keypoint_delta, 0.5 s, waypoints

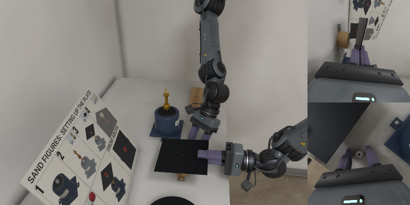R 124 623 730, -34 91 -24, -58 0 82, 44. L 123 568 609, -98 1 21, 0 -100 0, 6. Base. Camera 640, -3 51 86, 100 5 0

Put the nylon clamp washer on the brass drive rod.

R500501500479501530522501469 L500500500500505500500493500 B500500500
